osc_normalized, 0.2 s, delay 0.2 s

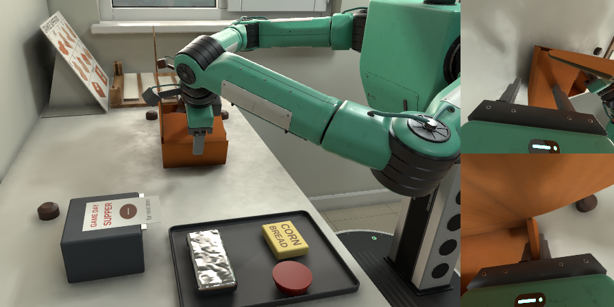R 701 -153 23, 41 -3 -91, -5 -100 1, 9. L 679 101 92, -3 -49 -87, -4 -87 50, 68. Base. Camera 798 869 421, -22 -87 -43, -97 24 2

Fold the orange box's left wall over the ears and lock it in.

[0.000, 0.000, 0.000, 0.000, 0.000, 0.000, 0.86, -0.002, -0.002, 0.000, 0.000, 0.000, 0.000, -0.24, 0.000, 0.000, 0.000]
